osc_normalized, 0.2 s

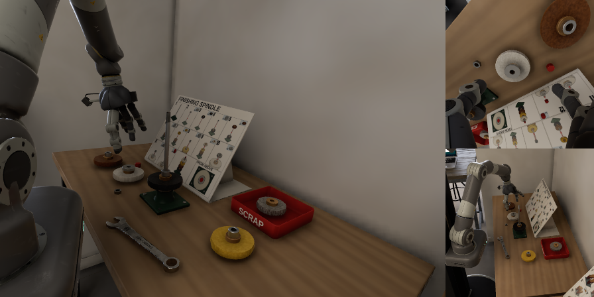R 266 546 127, 19 -9 -98, 39 92 -1, 118, tips 0 -72 176, 30 124 157, 0 69 178, -30 124 157. Camera 199 -324 374, 42 86 -28, 91 -41 11

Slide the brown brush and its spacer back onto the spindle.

[-0.142, 0.337, -0.050, 0.070, 0.150, -0.002, -0.55, 0.000, 0.000, 0.000, 0.000, 0.000, 0.000, 0.000, 0.000, 0.000, 0.000, 0.000, 0.000]
